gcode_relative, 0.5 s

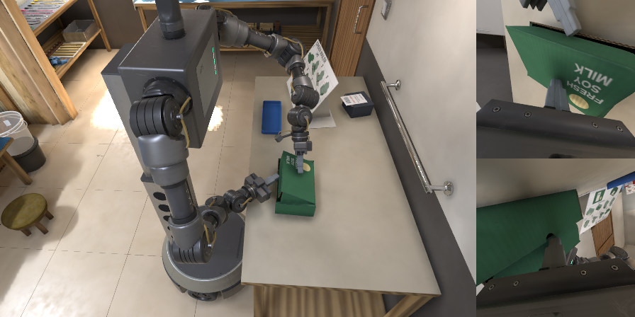R 355 -2 865, 69 72 -10, -71 69 10, 0. L 450 19 901, 11 -57 -82, -1 82 -57, 0. Base. Camera 368 -776 1821, -14 66 -74, 99 15 -5

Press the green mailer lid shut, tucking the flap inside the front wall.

T1 G91 G1 X-16.1 Y-9.0 Z4.5 A0.0 B0.0 C0.0 S0.3
T2 G91 G1 X-2.9 Y-0.5 Z-11.9 A-0.3 B-0.1 C0.0 S0.4
